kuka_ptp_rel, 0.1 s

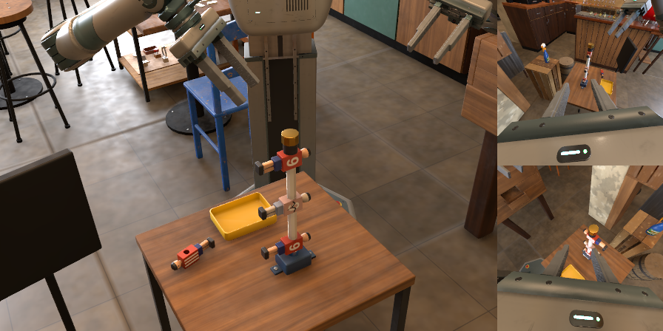R joints 75 42 -52 111 -85 81 3, 602 -101 435, 17 60 -78, 90 -42 -13, 56. L joints -3 61 29 141 -85 66 9, 463 301 429, 59 -65 -48, -64 -74 21, 54. Torso joints 767. Base. Camera 1607 -67 978, -81 -3 -59, 1 100 -6

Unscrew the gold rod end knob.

R: PTP_REL {A1 1.53, A2 -1.81, A3 -1.50, A4 -1.29, A5 -1.08, A6 1.84, A7 2.77}
L: PTP_REL {A1 5.24, A2 0.72, A3 -7.26, A4 -0.06, A5 -2.61, A6 -0.95, A7 1.21}
L: GRIP(53.5)
